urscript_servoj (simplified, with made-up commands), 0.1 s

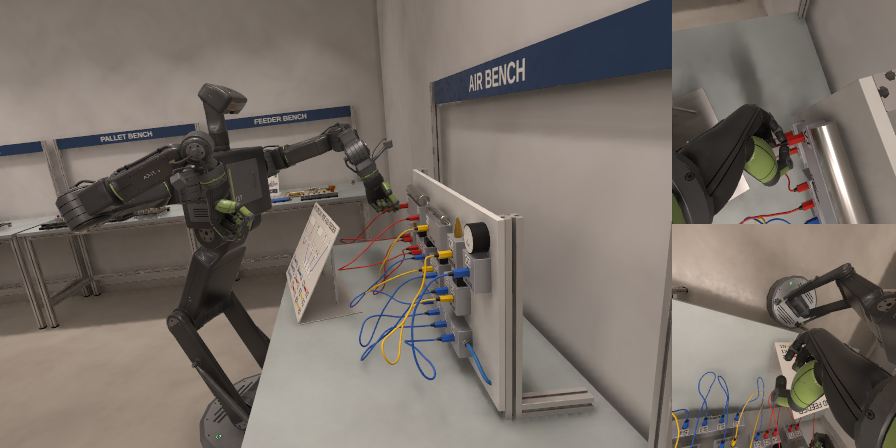R joints 90 88 -67 116 112 -96 -152, 375 -363 321, 67 28 -69, -73 12 -67, 15, tips 17 26 107, 17 68 108, 6 44 74, -10 40 66, -21 39 60. L joints 104 17 -105 81 -99 87 18, 604 93 260, 67 -21 -71, 36 -74 56, 0, tips 17 -37 106, 18 -57 109, 6 -43 74, -10 -40 66, -21 -39 59. Torso joints 460. Base. Camera 968 -1085 554, -43 87 -25, 90 42 -11
right: servoj([1.5635, 1.5318, -1.1664, 2.0328, 1.9570, -1.6827, -2.6548])
right: rq_move(216)
right: set_thumb([0.017, 0.026, 0.107])
right: set_index([0.017, 0.068, 0.108])
right: set_middle([0.006, 0.044, 0.074])
right: set_ring([-0.010, 0.040, 0.066])
right: set_little([-0.021, 0.039, 0.060])
left: servoj([1.8220, 0.2968, -1.8376, 1.4118, -1.7281, 1.5254, 0.3062])
left: rq_move(255)
left: set_thumb([0.017, -0.037, 0.106])
left: set_index([0.018, -0.057, 0.109])
left: set_middle([0.006, -0.043, 0.074])
left: set_ring([-0.010, -0.040, 0.066])
left: set_little([-0.021, -0.039, 0.059])
set_torso([0.460])
set_base([0.000, 0.000, 0.0000])

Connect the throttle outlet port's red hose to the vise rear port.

right: servoj([1.5638, 1.5330, -1.1662, 2.0340, 1.9574, -1.6826, -2.6547])
right: set_middle([0.006, 0.044, 0.075])
left: servoj([1.8555, 0.3119, -1.8246, 1.4760, -1.7013, 1.5596, 0.2551])
left: rq_move(210)
left: set_thumb([0.017, -0.025, 0.107])
left: set_index([0.016, -0.073, 0.107])
left: set_little([-0.022, -0.039, 0.059])
set_base([0.000, 0.000, 0.0005])
